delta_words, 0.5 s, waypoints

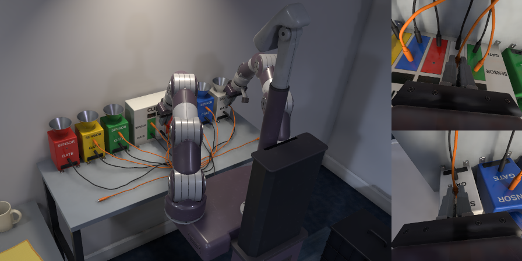R 222 996 1692, -23 91 34, -83 -1 -55, 9. L -70 996 1498, -23 91 34, -83 0 -55, 10. Base. Camera 1907, 4 57 82, 100 -7 0

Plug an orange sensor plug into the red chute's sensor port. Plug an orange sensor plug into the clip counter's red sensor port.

R right 2 up 4 near 2 tipaway 0 open 11 L right 2 up 4 near 2 tipaway 0 open 10 B499500500
